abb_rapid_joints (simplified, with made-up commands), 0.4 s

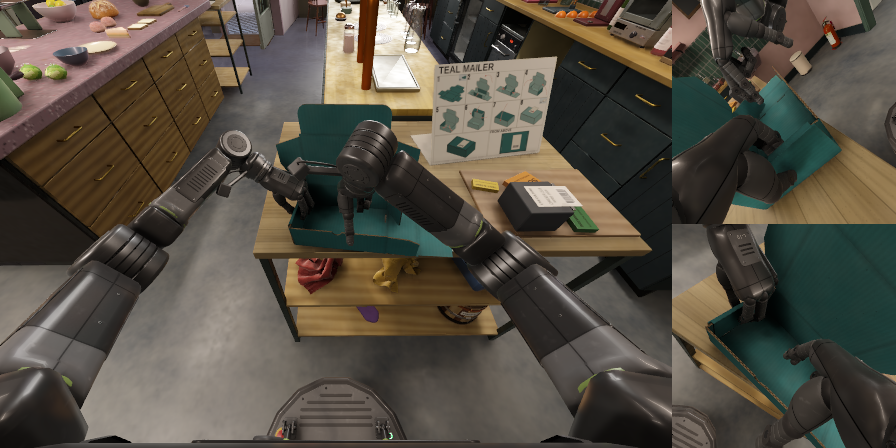R joints 59 14 -52 106 39 -112 59, 443 -25 970, -24 -1 -97, 97 5 -24, 96, tips 15 -12 123, 23 106 124, 6 106 125, -10 40 68, -22 38 63. L joints 62 23 -51 58 102 -85 -83, 533 94 898, -1 -23 -97, 25 94 -22, 3, tips 15 -34 123, 22 -53 124, 5 -51 124, -10 -44 55, -22 -42 51. Torso joints 313. Base. Head 0 49. Camera 84 1 1399, 64 0 -77, 0 -100 0
T_ROB_R: MoveAbsJ [58.9,14.1,-52.4,106.1,39.1,-112.4,58.9], v10, fine, tool0;
T_ROB_R: g_MoveTo 96.0;
T_ROB_R: Set_thumb [15.1,-12.2,122.9];
T_ROB_R: Set_index [23.2,105.6,124.4];
T_ROB_R: Set_middle [6.2,105.9,125.5];
T_ROB_R: Set_ring [-9.9,40.0,67.7];
T_ROB_R: Set_little [-21.7,38.1,63.5];
T_ROB_L: MoveAbsJ [61.9,23.2,-51.4,57.6,102.4,-84.7,-82.5], v10, fine, tool0;
T_ROB_L: g_MoveTo 3.4;
T_ROB_L: Set_thumb [15.5,-33.8,123.3];
T_ROB_L: Set_index [22.4,-53.0,123.5];
T_ROB_L: Set_middle [5.3,-51.4,123.7];
T_ROB_L: Set_ring [-10.3,-43.7,55.2];
T_ROB_L: Set_little [-22.2,-41.9,51.1];
Set_torso [312.8];
Set_base [0.0,0.0,0.0];
Set_head [0.0,48.7];

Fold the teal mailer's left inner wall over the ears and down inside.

T_ROB_R: MoveAbsJ [59.0,14.1,-52.4,105.9,39.1,-112.3,58.8], v10, fine, tool0;
T_ROB_R: g_MoveTo 95.8;
T_ROB_R: Set_thumb [15.1,-11.8,123.6];
T_ROB_R: Set_index [23.2,105.5,124.6];
T_ROB_R: Set_middle [6.3,106.1,125.4];
T_ROB_R: Set_ring [-9.9,39.9,65.8];
T_ROB_R: Set_little [-21.1,38.2,60.6];
T_ROB_L: MoveAbsJ [62.3,22.5,-52.0,56.8,101.6,-84.6,-82.3], v10, fine, tool0;
T_ROB_L: g_MoveTo 0.5;
T_ROB_L: Set_thumb [14.3,-56.7,114.4];
T_ROB_L: Set_index [21.9,-46.1,120.6];
T_ROB_L: Set_middle [4.7,-39.5,115.7];
T_ROB_L: Set_ring [-10.3,-43.0,56.2];
T_ROB_L: Set_little [-21.8,-41.9,51.3];
Set_base [-0.1,-0.2,0.0];
Set_head [0.1,48.6];
